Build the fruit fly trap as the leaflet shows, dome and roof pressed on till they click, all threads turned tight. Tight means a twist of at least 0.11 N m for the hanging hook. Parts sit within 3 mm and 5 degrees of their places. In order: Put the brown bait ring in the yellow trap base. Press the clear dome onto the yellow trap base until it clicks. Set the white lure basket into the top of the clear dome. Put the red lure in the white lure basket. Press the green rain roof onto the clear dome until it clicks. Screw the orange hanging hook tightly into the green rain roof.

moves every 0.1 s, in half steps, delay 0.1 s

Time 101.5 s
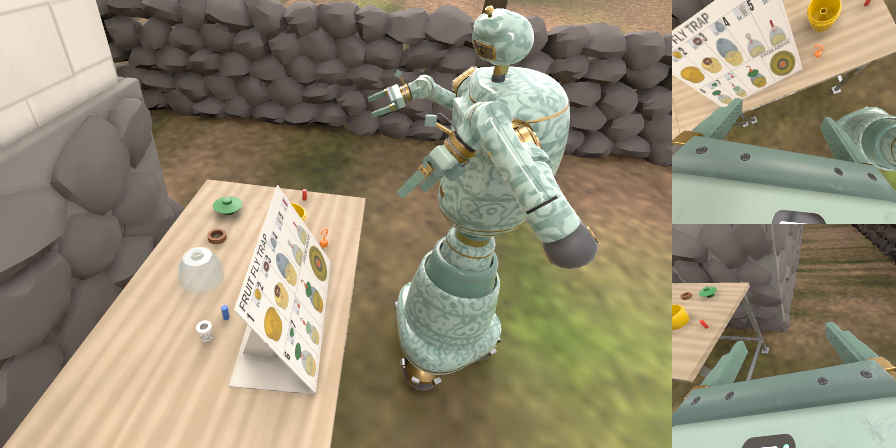C538 R542655642409541498492487599110e660658645 L550627442447585507560532574110e619623395

hold
R500492500e495508494 L502492499
R503478500e488512484 L503478500e493490500
R503466500e486504481 L503466500e488482501
R500464500e487494485 L500464500e491476501
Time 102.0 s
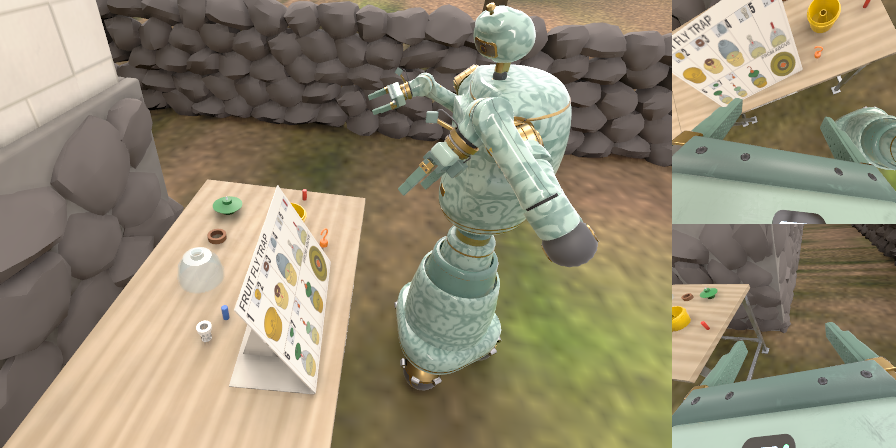C538 R543652642409541498492488599110e659660643 L550624442447584507560532574110e618621395

R498476501e489494491 L500476500
Re494502495 L498492501
hold
hold
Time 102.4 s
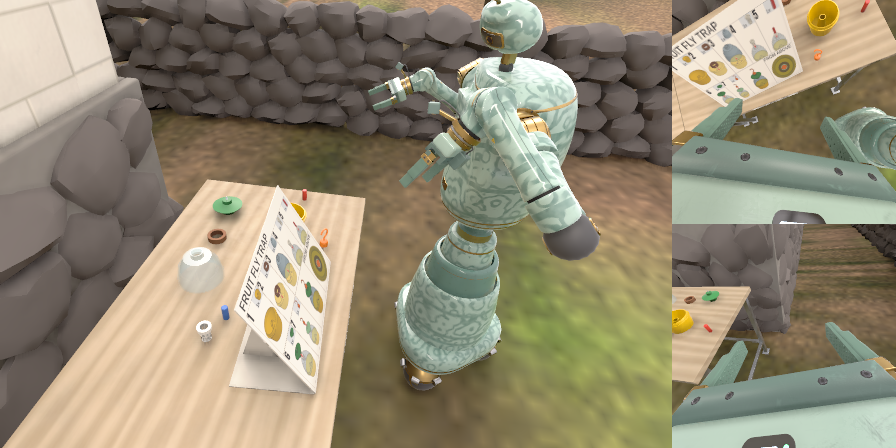C538 R542648642409542497492488599110e657659641 L550621442447585507560532574110e617617395

hold
L502498499
R497498500505498504500 L491496504504502499500
R490494497519490513500 L468492518518508497500
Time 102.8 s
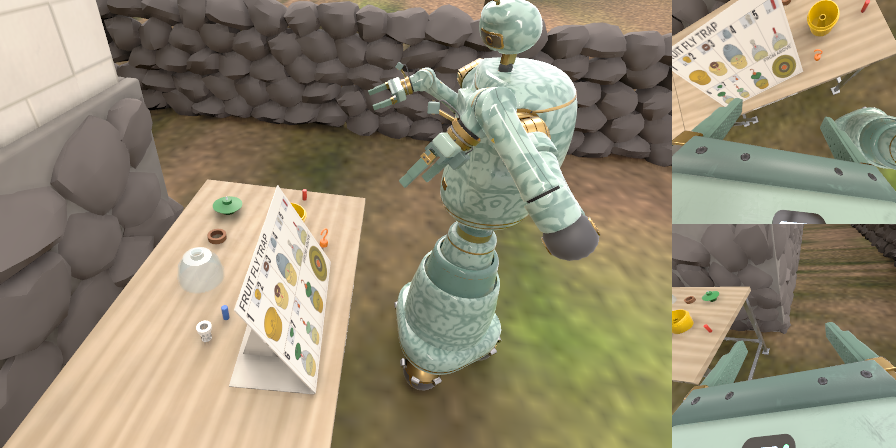C538 R542648642409541498492487599110e656659641 L550620442447585507560531574110e617617395

R482488496532482524500 L445488532534514496500
R474480491544478537500 L423484548550518498500
R470472489545480549500 L412482556562516500500
R470464482534486557500 L416486558568510503500
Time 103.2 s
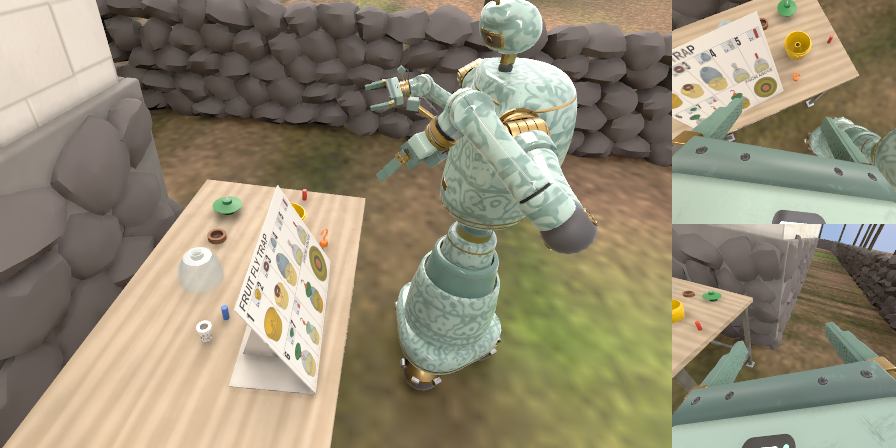C538 R538645641403522494485460590110e658660639 L537618449451580535568510573110e614613394

R469458478512492558500 L425490556568504505500
R468456476481496553500 L436496555567498508500
R466458477455496544500e460534482 L442498554566494509500e497524502
R462462478435492532500e441554459 L449500549565488512500e497538502
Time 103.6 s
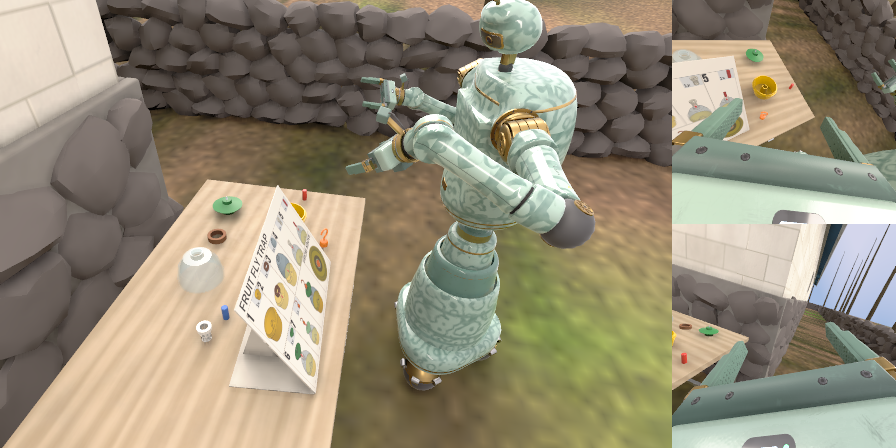C538 R532638637401488489496452588110e656664636 L523617460451557565570481569110e612610394

R455466475423486523500e427560446 L452500542568484515500
R451472469419478514500e419554442 L457500536567476514500
R448480466420474506500e412554425 L459500529561470513500
R447488464430474496500e411546414 L468500521549466509500
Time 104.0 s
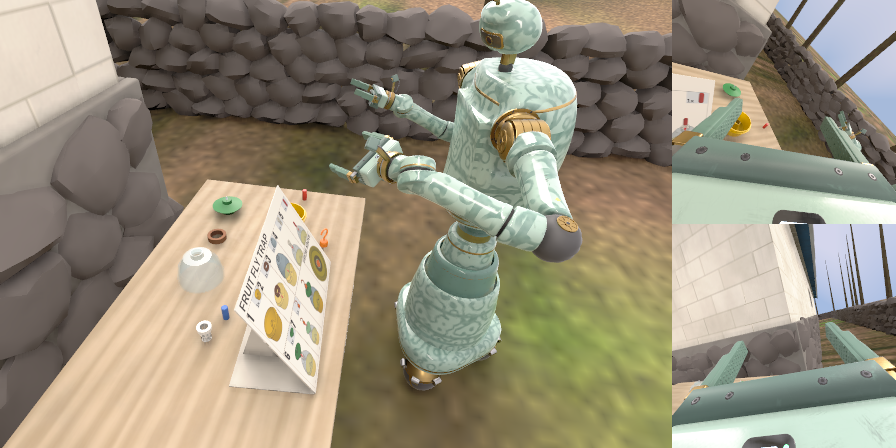C538 R521631630407465494490510599110e641675625 L512618470436514576563454562110e611620396

R449492463439474490500 L475500513540464508500
R452496461449476487500 L481498508531466505500e483450493
R459500460461478484500 L484502502520466500500
R462502461470480482500 L483508493512466496500
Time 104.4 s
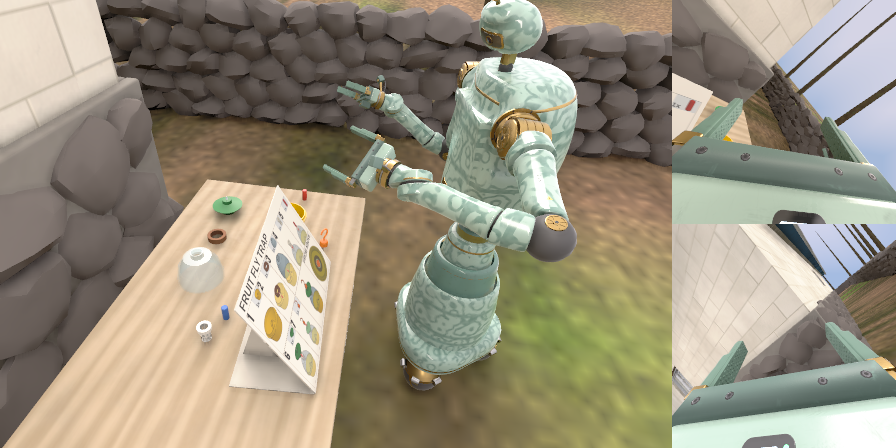C538 R510630622406468491476550583110e623683608 L506618472419492558551440562110e608620396

R461502456476480480500 L484512492507466493500
R456506445487478472500 L485514496498464487500
R452512441502480464500 L486516500486462478500
R458520449524484458500 L486516505473464470500
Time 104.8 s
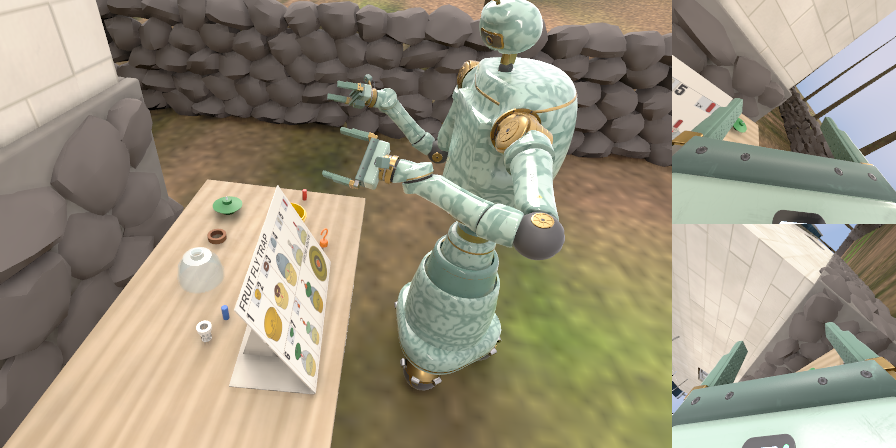C538 R501630611403483480474566571110e612682604 L503620471406497535529437572110e603620397

R470522462542488460500 L492516506464472467500
R486516481545492467500 L498514504465482468500
R497510492543496474500e475454602 L500512500469486471500
R502506496541496478500e490422650 L499510496473488473500
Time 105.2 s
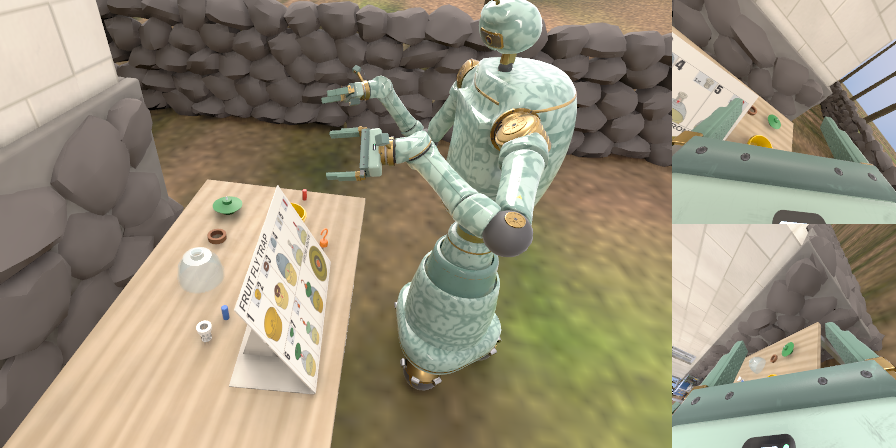C538 R495634604405515473484550585110e601677617 L501623472404524515502453588110e591623401

R508504497537496476500e493374685 L500512493473486473500
R515504504535498473500e487356657 L501516492472484471500
R520502510535500470500e478374600 L502518489472482471500
R533494508536502464500e467386563 L503514483472478471500
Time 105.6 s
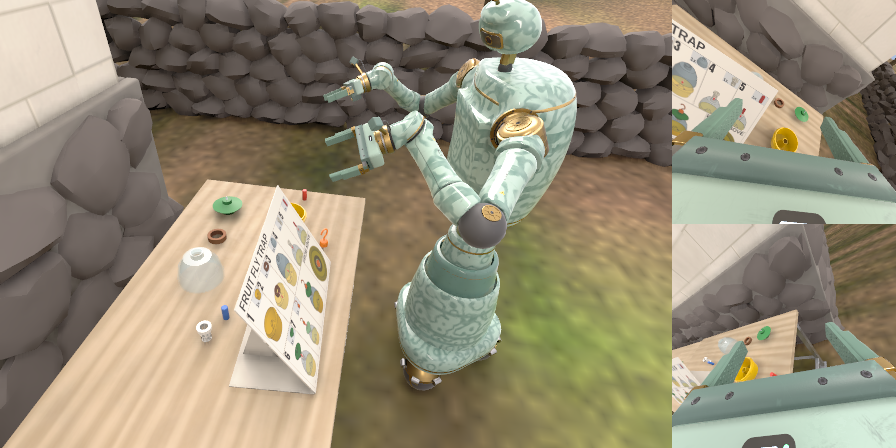C538 R497635604410539480490527596110e598655648 L501626471410544499485473595110e580623407

R550486508532506455500e457384546 L503512480469476473500
R562480515526512454500e460382536 L503504483472480481500
R564478518521514460500e471394525 L503498488477486489500
R555480515515512472500e486420515 L503496490487492495500
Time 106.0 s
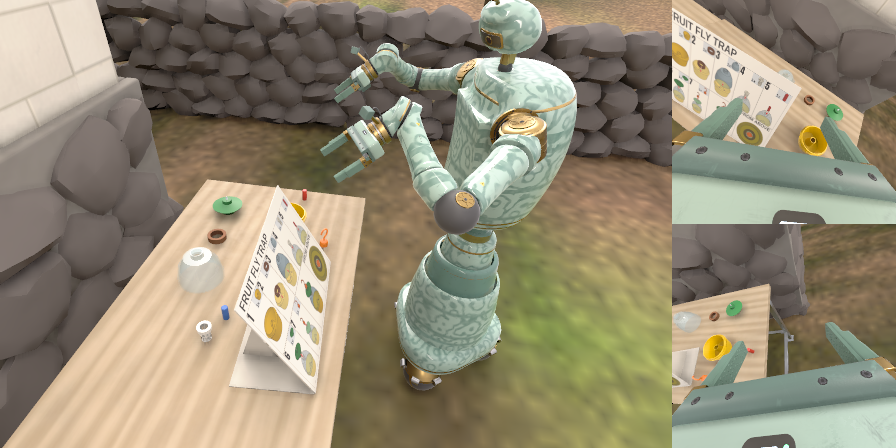C538 R507632607425566497502507600110e590631659 L501628467420555476469496595110e568620415

R540482511509510481500e490446507
R523490508506506488500 L502500499500498500500
hold
R502498499
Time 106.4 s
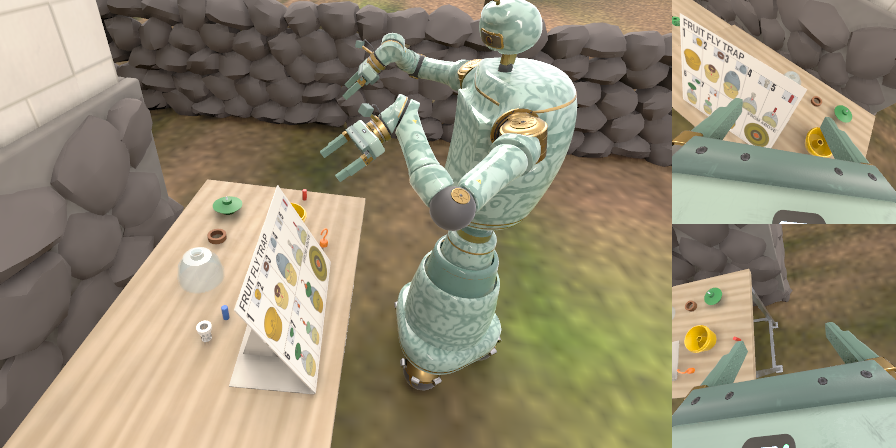C538 R514629610433574506509500600110e588618661 L502627467422556472466500594110e566619417

hold
hold
hold
R501502502500498500500
R506514518505482497500 L502500499500504497500
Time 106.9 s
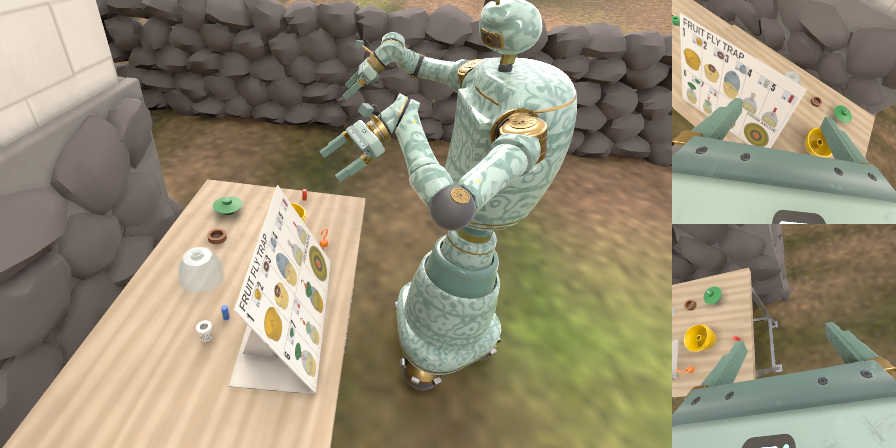C538 R514629610433574506509500600110e588618661 L502627467422556472466500594110e566619417

R514528534509464496500 L506500498501508494500
R523534542509446496500 L513500498500514490500
R530534538507434500500 L518502497502520486500
R528526519499432508500 L519506492504524482500
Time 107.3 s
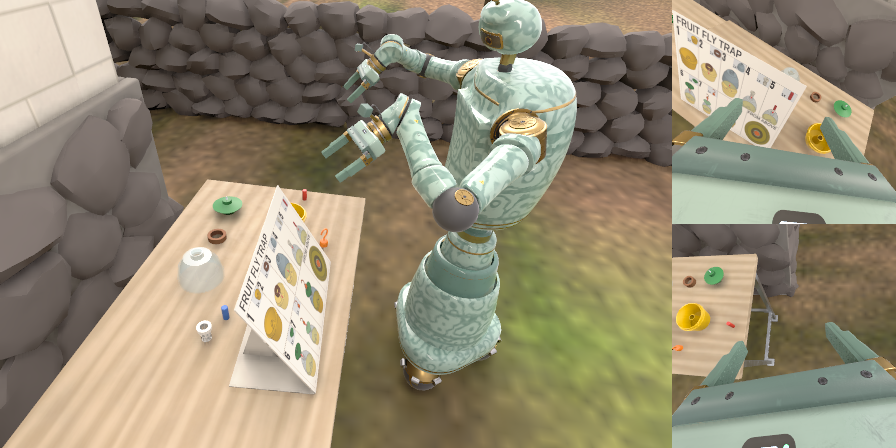C538 R517634615435576494485495599110e600618667 L503628466423559477472501596110e568619415

R520518500489434515500 L520506490505526479500
R502516486479446522500 L521502492503526480500
R486518481471460531500 L518502494503524483500
R469524478464478536500 L512502496502516489500
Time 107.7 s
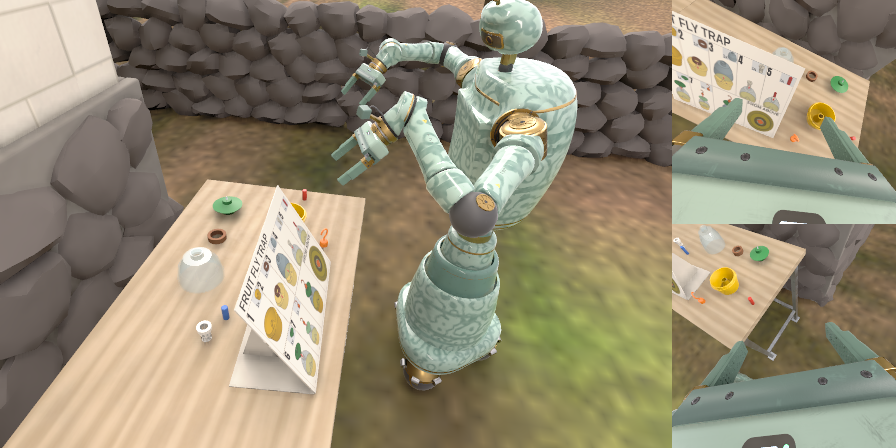C538 R520639617438568461443496582110e619607671 L507629465429570492490501599110e575617409

R455528478458494538500 L508502497501510492500
R444536476455512537500
R438540475456528534500
R444542476463540524500e464582484
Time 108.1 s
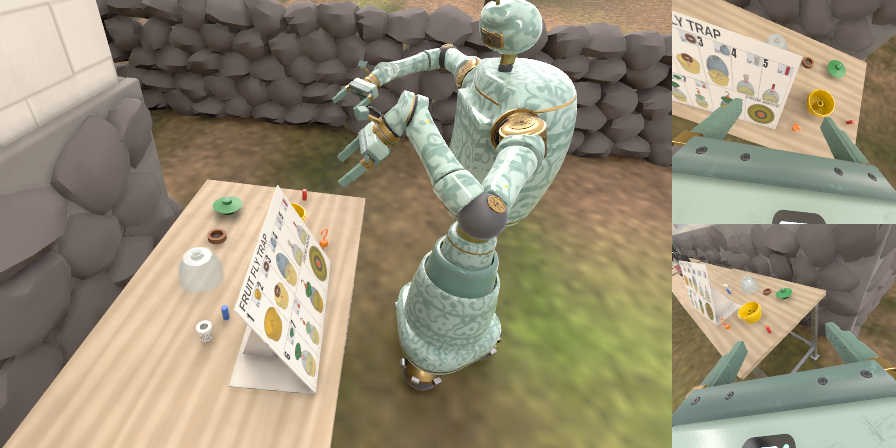C538 R512645612427535442438502579110e618612671 L509629464433574499498500600110e578616407

R450538472469542512500e457566481
R450534465475544503500e445562475
R447540450479546491500
R443544438485544479500
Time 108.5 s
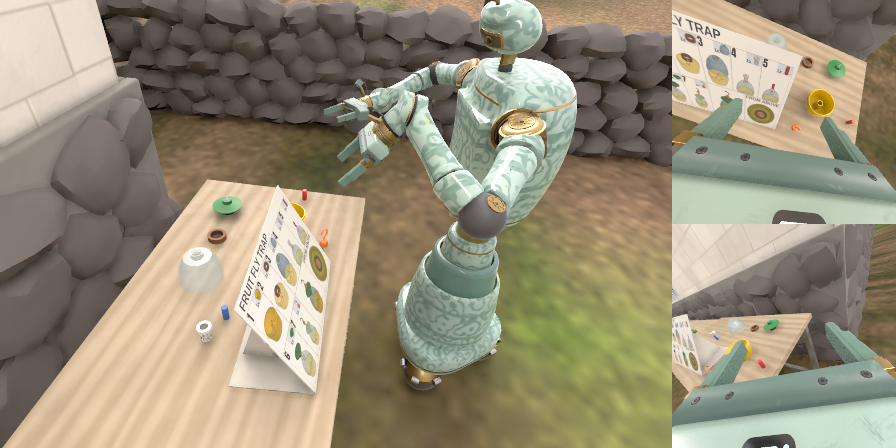C538 R500653608409515461463515592110e609628667 L509629464433574499498500600110e578616407

R440548427497538465500
R438550424508530453474
R440548427515520442500
R443546435521512436500
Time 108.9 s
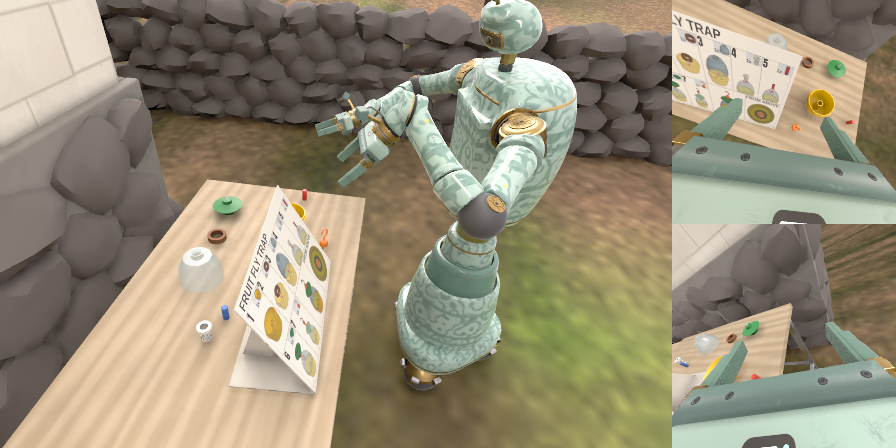C538 R487664595407535488496522597102e587638654 L509629464433574499498500600110e578616407

R450544447524504434500
R458540459521498433500
R471534467515494432500
R485526469509492434500
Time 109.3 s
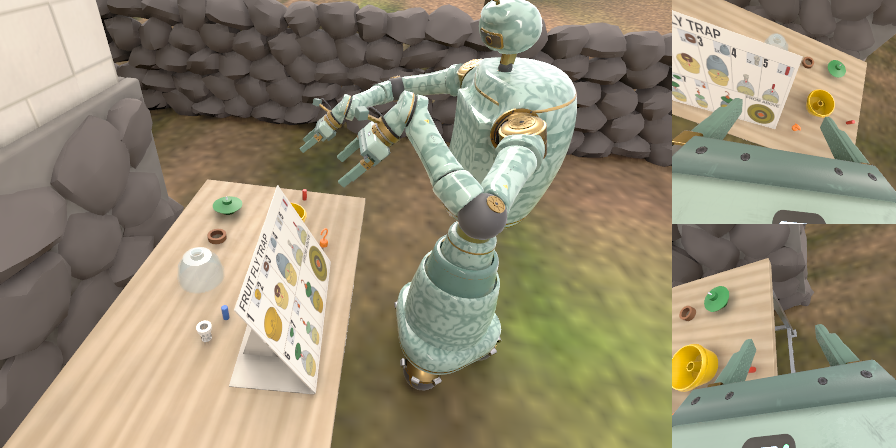C538 R476674584433574501507505600084e564632635 L509629464433574499498500600110e578616407

R499516471504492443500
R507508475499492454500
R510502480497492465500
R511500485498494477500
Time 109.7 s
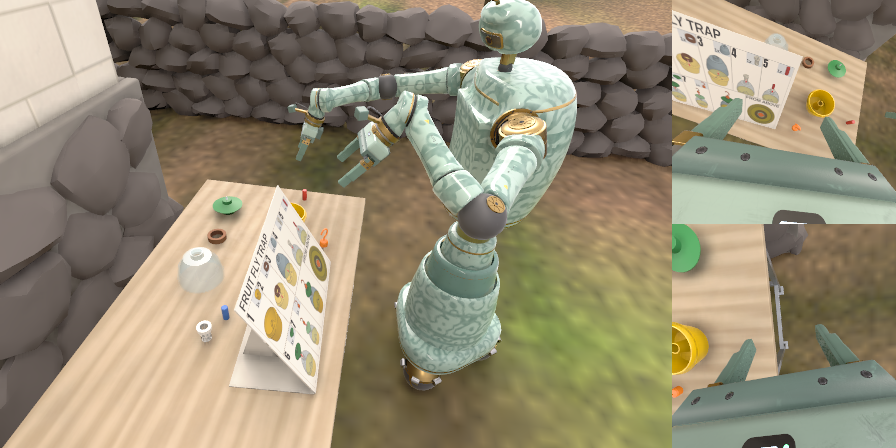C538 R475678578469595501501499600084e552625617 L509629464433574499498500600110e578616407

hold
hold
R500498500500500500500
hold
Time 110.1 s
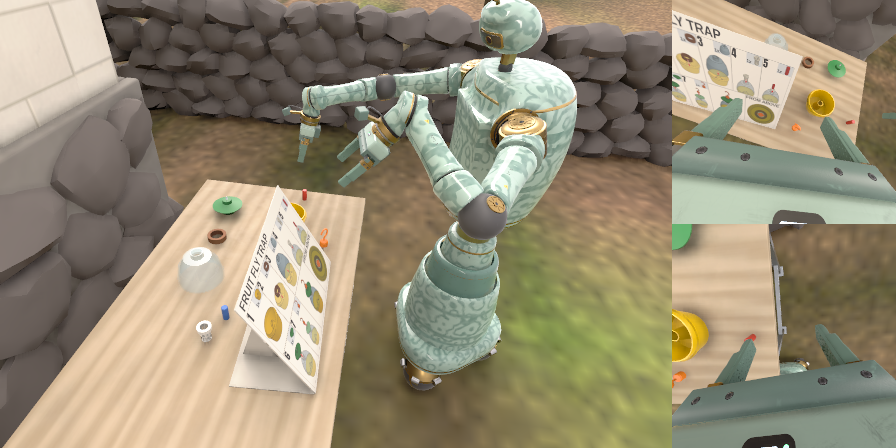C538 R476678576479598499498500600084e551624612 L509629464433574499498500600110e578616407

hold
R501500502
B502501501
B504503501
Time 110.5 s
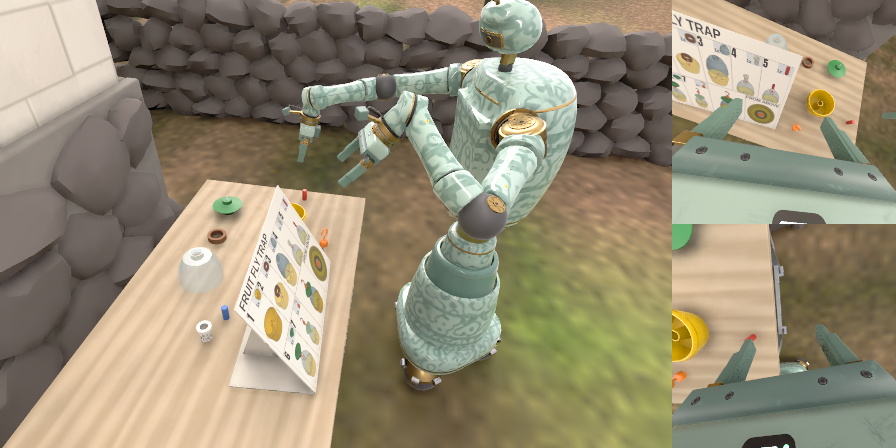C538 R476678575479598499498500600084e551624612 L509629464433574499498500600110e578616407

B506506502
B509508503
B511510505
B513512505
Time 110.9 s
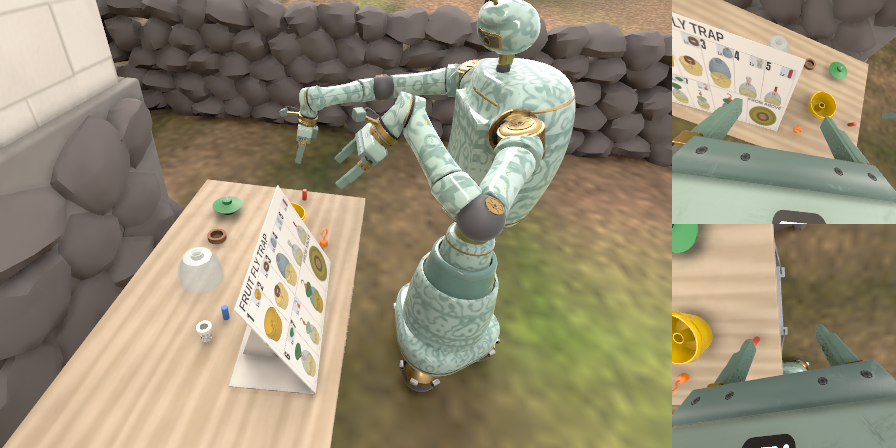C538 R473678573479598499498500600084e548624609 L507629461433574498498500600110e576616404

B515515506
B518516506
B520517507
B521519508
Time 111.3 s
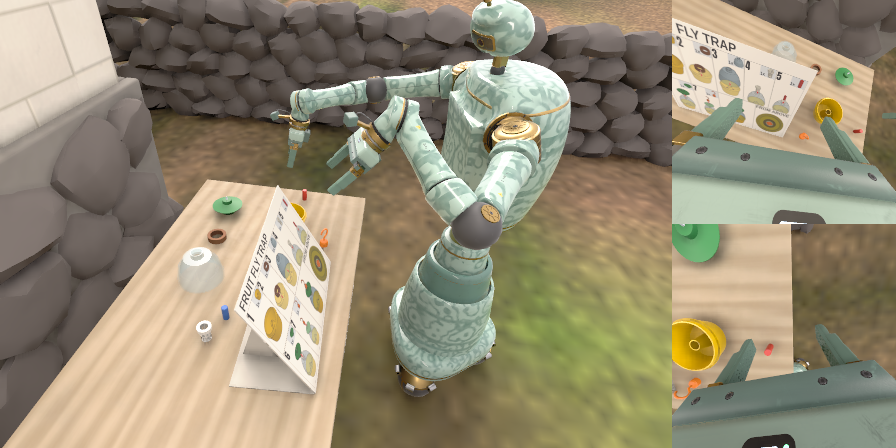C538 R466678564479598499496500600084e540624602 L501629453433574497496500600110e572616398

B522521508
B523522509
B525523509
B526523510
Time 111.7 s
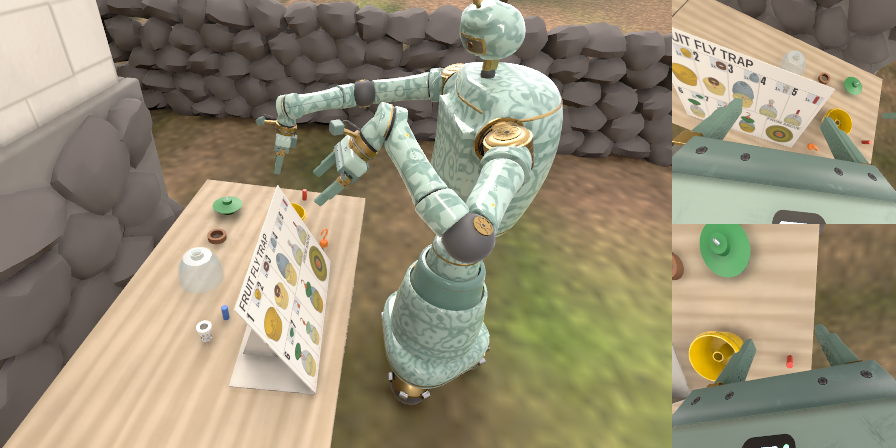C538 R456678552479598498494500600084e528624592 L494629442433574496494500600110e566616388

B526524510
B526524510
B527524510
B527524510
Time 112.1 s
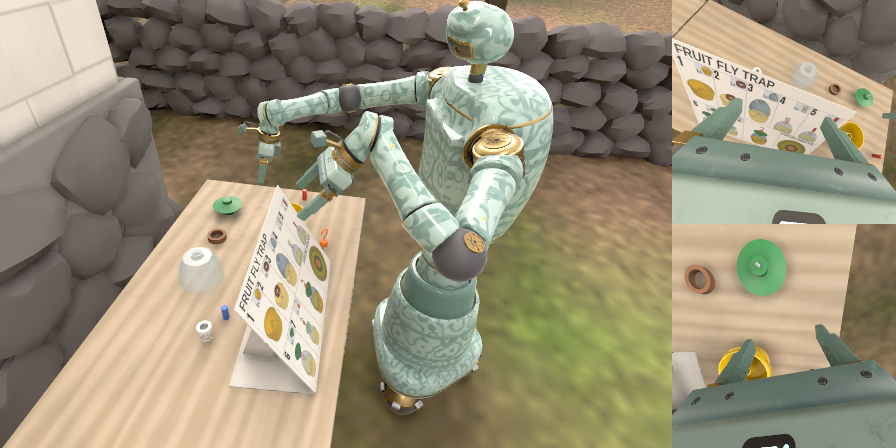C538 R445678539479598498491500600084e515624579 L486629430433574494491500600110e559616376

B526524510
B526524509
B525523509
B525523509
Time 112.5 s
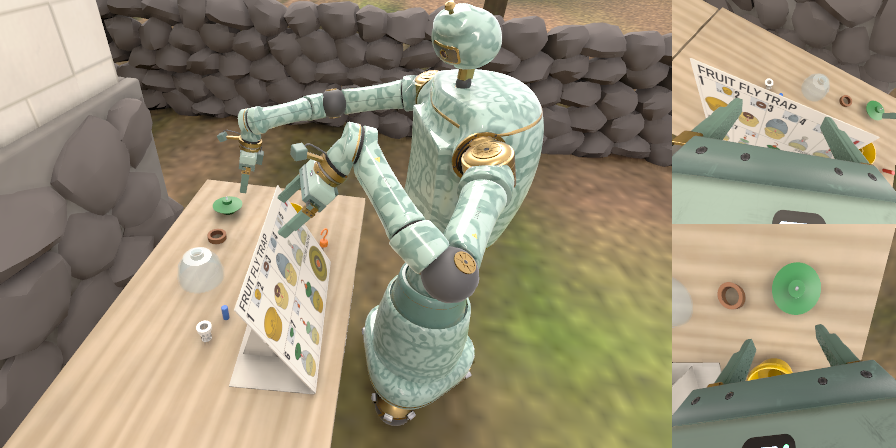C538 R432678521479598497488500599084e503624565 L476629414434574492488500599110e552616364

B523521509
B521519508
B520518507
B519517507
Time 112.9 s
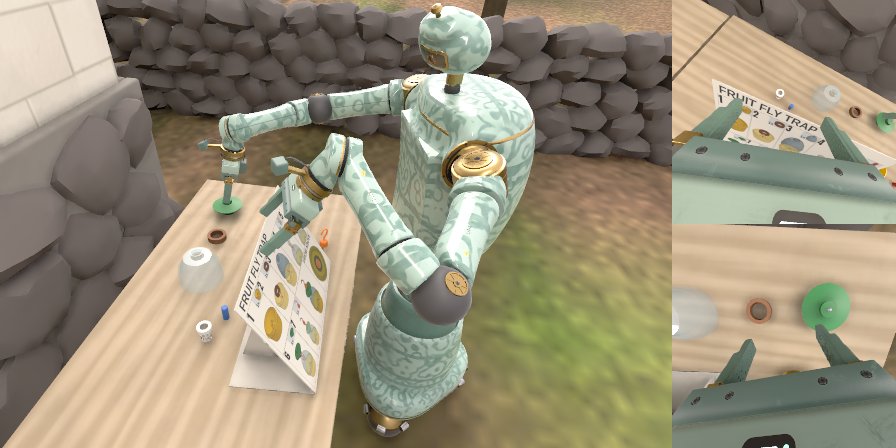C538 R422678507479598497485500599084e491624553 L469629400434574490485500599110e546616353

B517516506
B514513506
B512511505
B510509504
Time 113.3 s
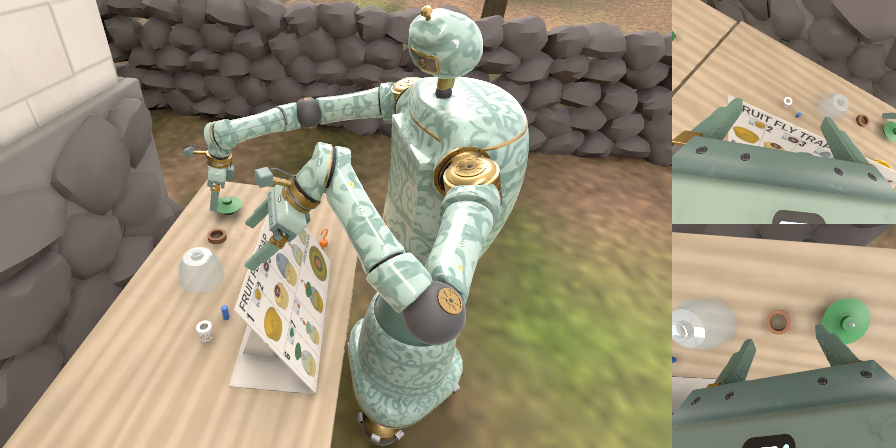C538 R415678496479598496483500599084e484624544 L464629391434574489483500599110e542616345

B508507502
B506505502
hold
hold
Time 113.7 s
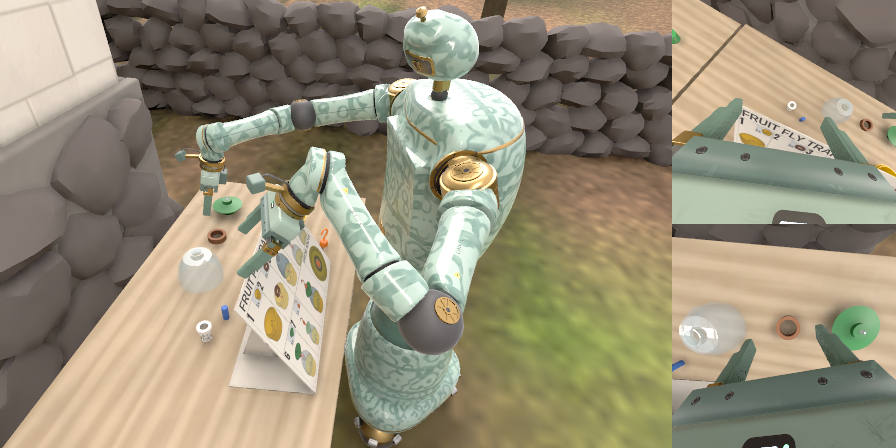C538 R412678491479598496483500598084e480624539 L462629386434574488482500598110e540616341

hold
hold
hold
hold
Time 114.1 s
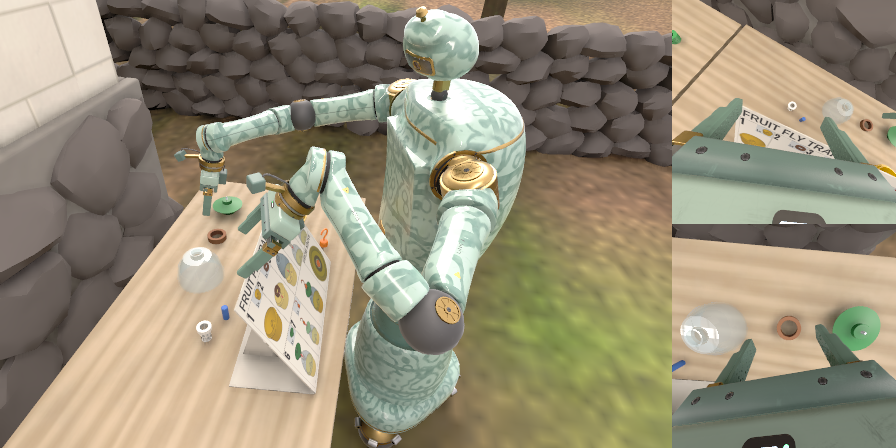C538 R412678491479598496482500598084e480624539 L462629387434574488482500598110e540616341

hold
hold
R503508500
R503520500
R504538502
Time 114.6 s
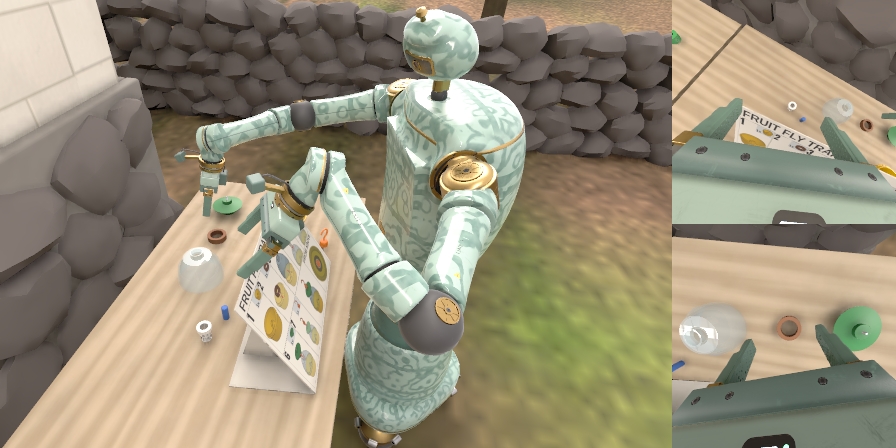C538 R412678491479598496482500598084e480624539 L462629386434574488482500598110e540616341

R506550501
R507554500
R508550501
R506538501
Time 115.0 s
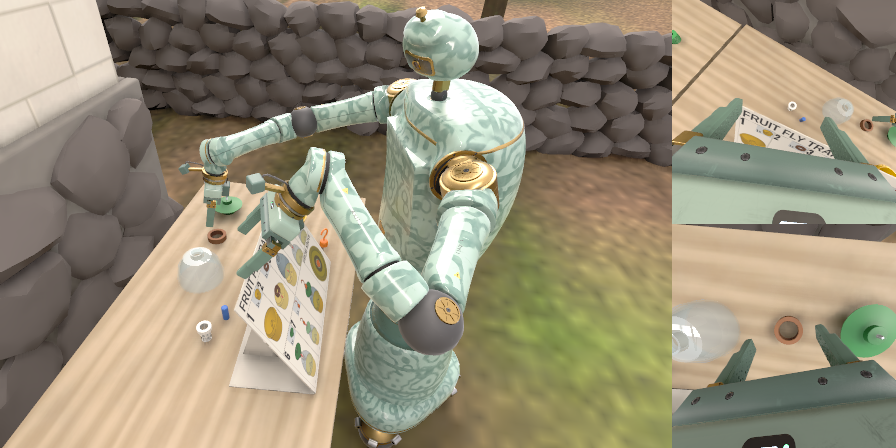C538 R413689492479598496482500598084e481629539 L462629386434574488482500598110e540616341

R503524500
R502512499
hold
R501500502
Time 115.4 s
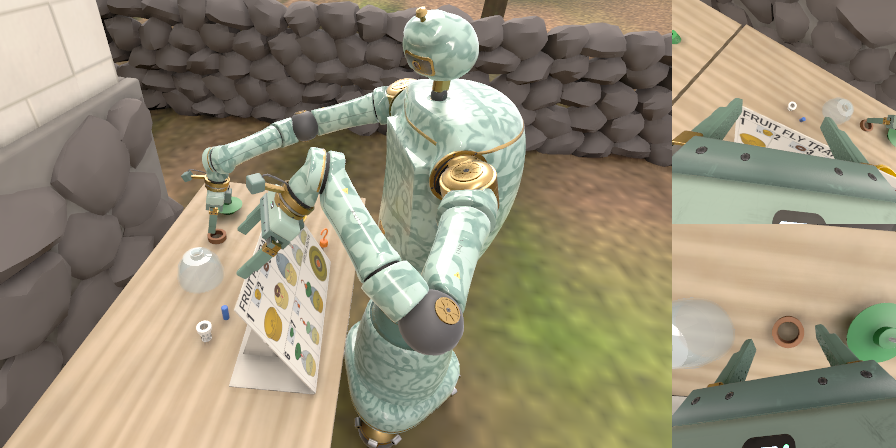C538 R414694492479598496482500598084e482632538 L462629386434574488482500598110e540616341

hold
hold
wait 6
R503510500
R504524502
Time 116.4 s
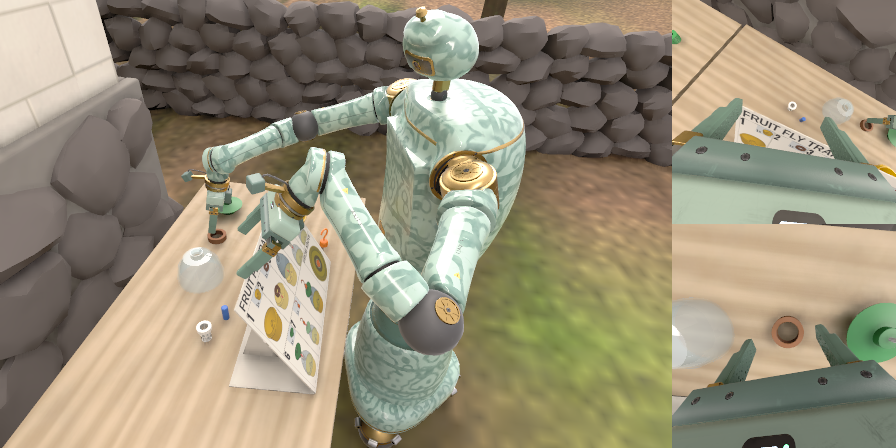C538 R414694492479598496482500598084e482632538 L462629386434574488482500598110e540616341

R505542504502502499500
R505552504
R505552504
R502540503
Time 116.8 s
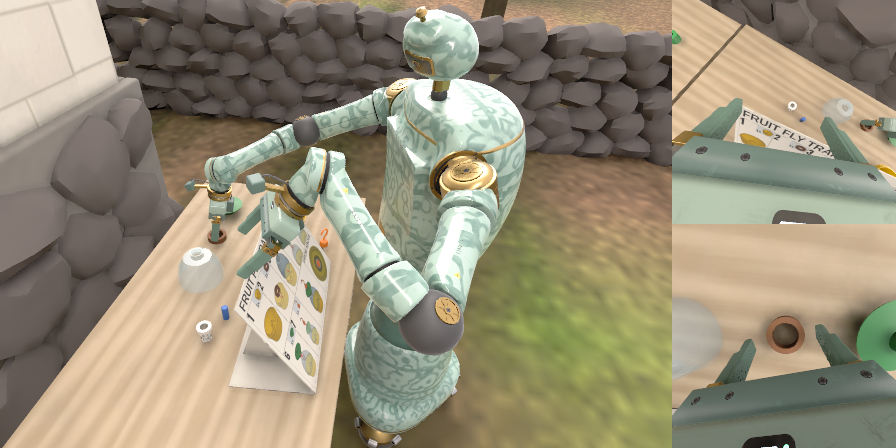C538 R415704493480598497483499599084e483636536 L462629386434574488482500598110e540616341

R501524502
R500512500
hold
hold
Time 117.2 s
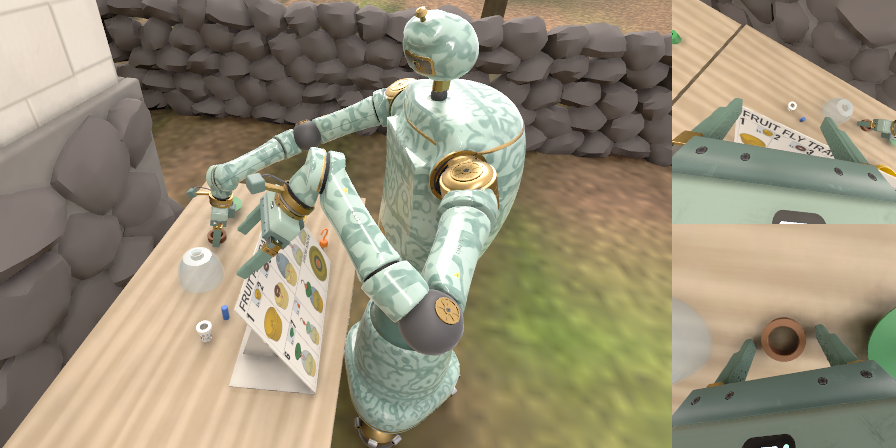C538 R415709493480598497483499599084e484638534 L462629386434574488482500598110e540616341

R502498499500500500469
hold
hold
hold
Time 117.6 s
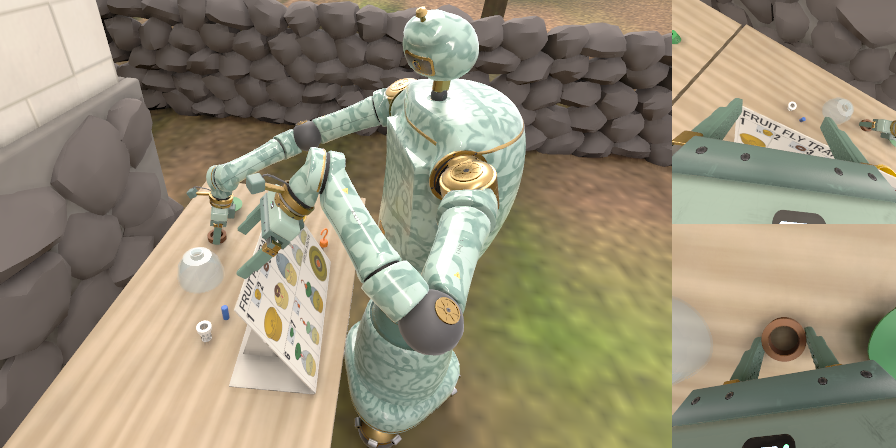C538 R415709493480598497483499599057e484638534 L462629386434574488482500598110e540616341

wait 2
R504490502
R510480503
R523466505
R540456508497500500500
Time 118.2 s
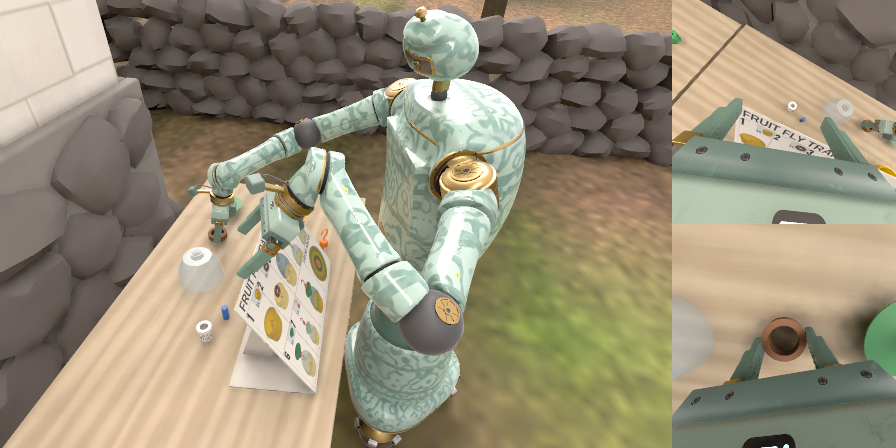C538 R416706493480598497483499599057e484638536 L462629386434574488482500598110e540616341

R558448512e504482578
R575444515
R587448519
R591456524
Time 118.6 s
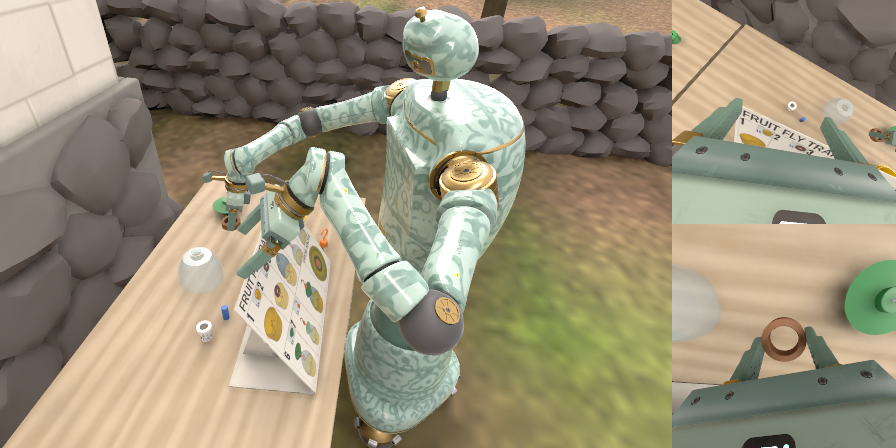C538 R429695495479598496483501599057e485635552 L462629386434574488482500598110e540616341

R591468528
R593480534
R596492537
R595498540
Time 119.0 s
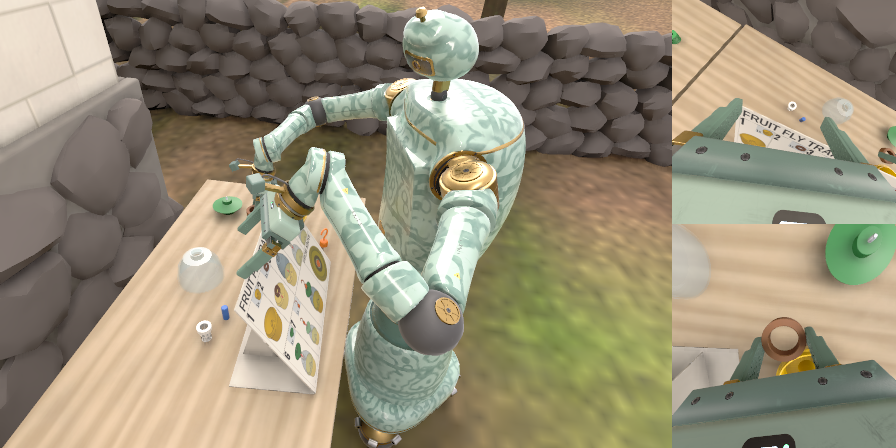C538 R448689501479598496483501599057e490632567 L462629386434574488482500598110e540616341

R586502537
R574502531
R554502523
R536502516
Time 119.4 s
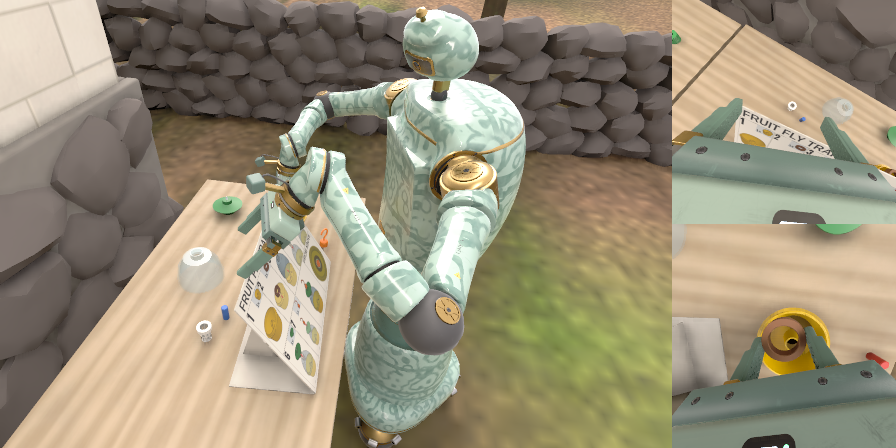C538 R464689508479598496483501599057e498631579 L462629386434574488482500598110e540616341

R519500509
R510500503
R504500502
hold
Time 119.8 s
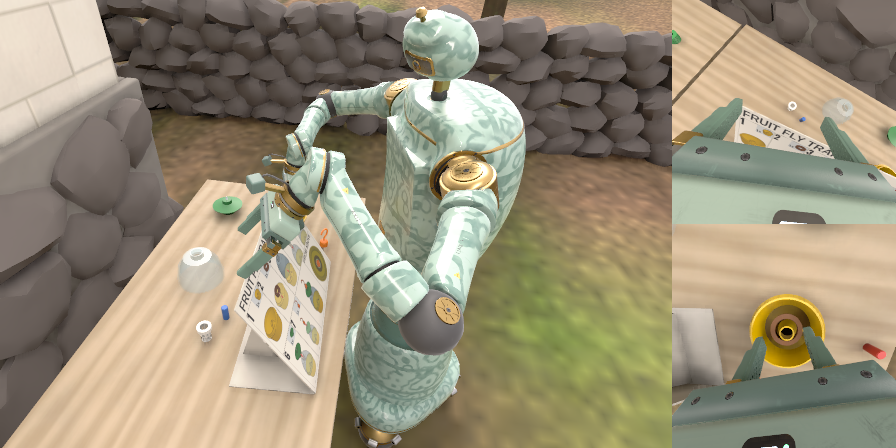C538 R468689510479598496483500599053e500630581 L462629386434574488482500598110e540616341

hold
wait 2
R503506500500500500514
R504516502
R504528502
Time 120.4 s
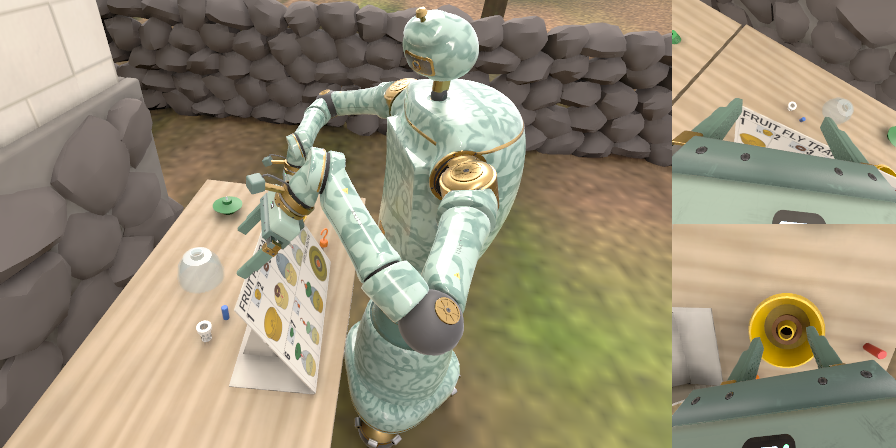C538 R468690510480598496483500599067e500631582 L462629386434574488482500598110e540616341

R504540502
R503544500
R503546500
R500546500
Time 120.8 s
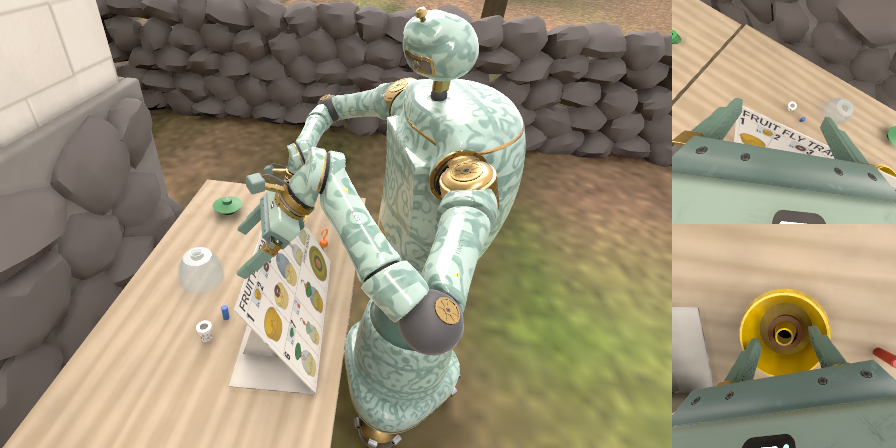C538 R469699511480598496483500599067e502634581 L462629386434574488482500598110e540616341

R500542500
R500530500
R502520499
R502512499
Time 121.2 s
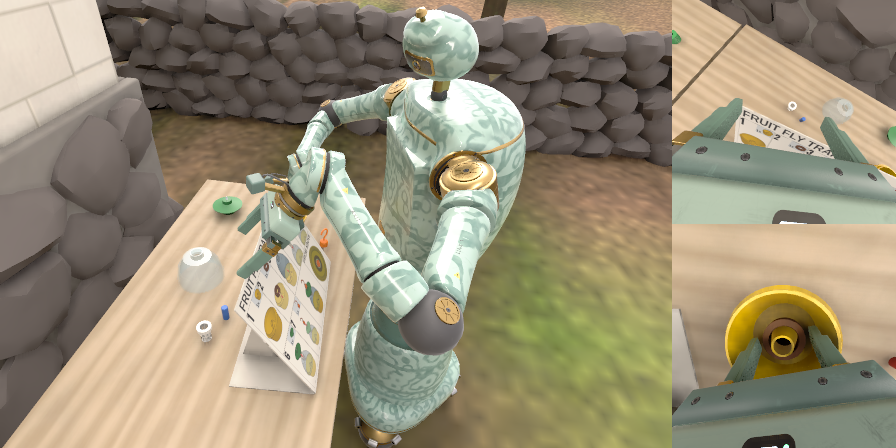C538 R469707511480598496483500599067e503639580 L462629386434574488482500598110e540616341

R500506500
hold
hold
R503498500500500500485
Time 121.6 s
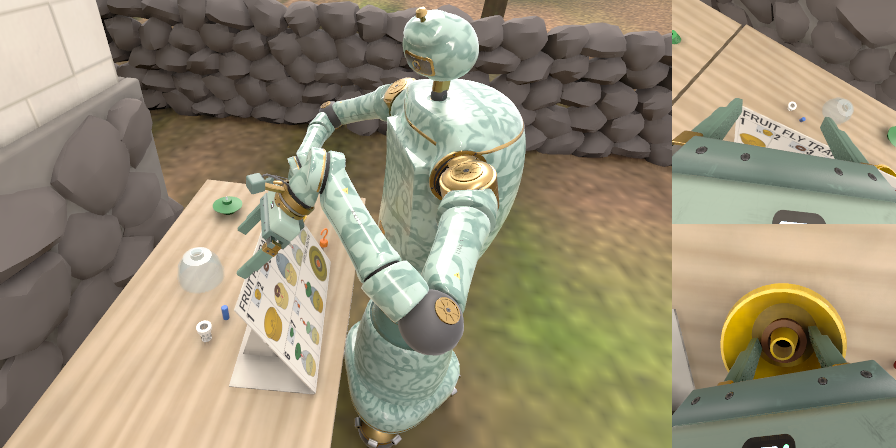C538 R469708511480598496483500599067e503640580 L462629386434574488482500598110e540616341

hold
hold
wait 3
R500494500
R500488500
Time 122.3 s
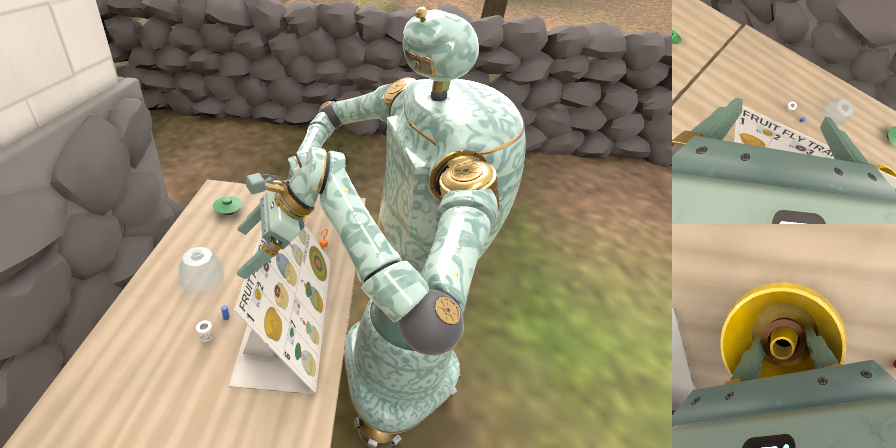C538 R469708511480598496483500599056e503640580 L462629386434574488482500598110e540616341

R498484501
R498484501
R498494501
R498506501
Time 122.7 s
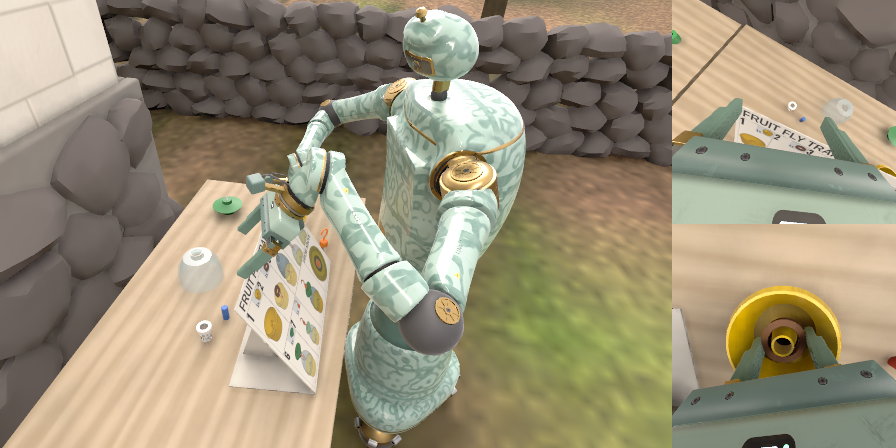C538 R469706511480598496483500599056e503638580 L462629386434574488482500598110e540616341

R500512500
R502512499
R502508499
R500504500
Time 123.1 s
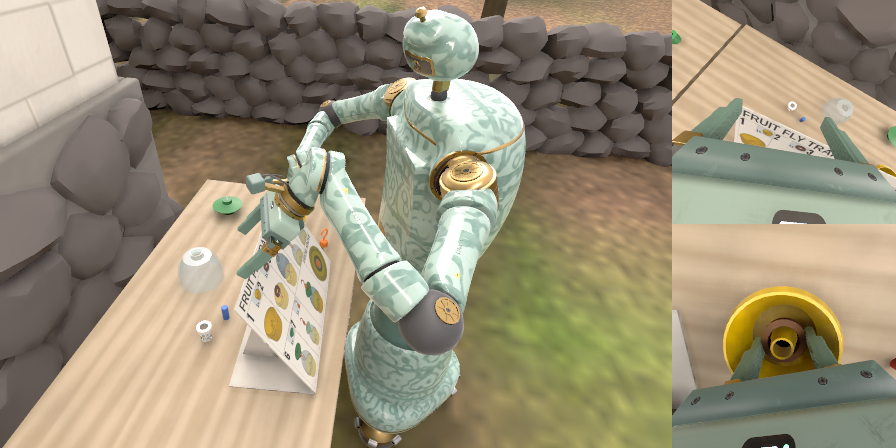C538 R469708511480598496483500599056e503639580 L462629386434574488482500598110e540616341

hold
hold
hold
R500500500500500500510
hold
